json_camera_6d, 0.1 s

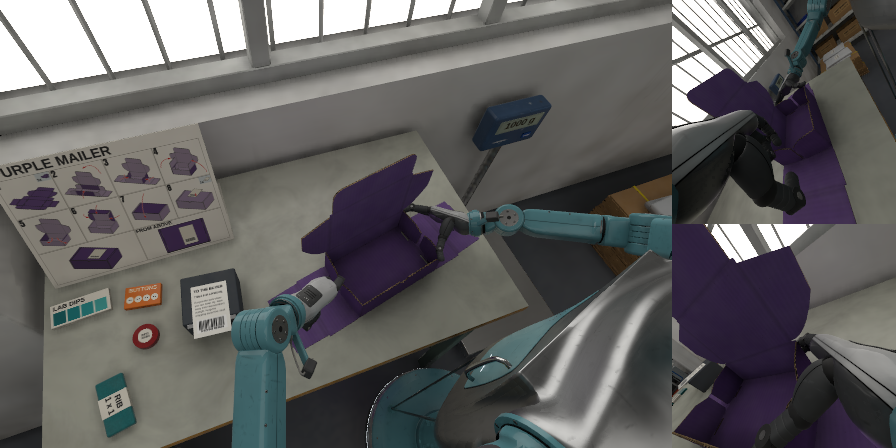R 191 34 947, -80 60 -6, -53 -65 55, 96, tips 18 -37 106, 21 130 107, 4 131 108. L -25 167 781, 6 39 92, -60 75 -28, 29, tips 16 -17 107, 16 -77 108, 6 -43 74. Base. Camera 881, 5 -52 -85
{"right": {"position": [0.191, 0.034, 0.947], "rotation": [-0.291, -0.465, -0.836, -0.529, -0.650, 0.545], "gripper": 0.096, "thumb": [0.018, -0.037, 0.106], "index": [0.021, 0.130, 0.107], "middle": [0.004, 0.131, 0.108]}, "left": {"position": [-0.025, 0.167, 0.781], "rotation": [0.795, 0.537, -0.281, -0.603, 0.746, -0.283], "gripper": 0.029, "thumb": [0.016, -0.017, 0.107], "index": [0.016, -0.077, 0.108], "middle": [0.006, -0.043, 0.074]}, "base": [0.000, 0.000, 0.000]}

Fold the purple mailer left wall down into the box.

{"right": {"position": [0.190, 0.040, 0.950], "rotation": [-0.278, -0.441, -0.853, -0.536, -0.666, 0.519], "gripper": 0.096, "thumb": [0.000, -0.033, 0.106], "index": [0.020, 0.127, 0.108], "middle": [0.004, 0.130, 0.109]}, "left": {"position": [-0.025, 0.167, 0.781], "rotation": [0.791, 0.541, -0.286, -0.609, 0.739, -0.286], "gripper": 0.028, "thumb": [0.016, -0.017, 0.107], "index": [0.016, -0.077, 0.107], "middle": [0.006, -0.043, 0.074]}, "base": [0.000, 0.000, 0.000]}
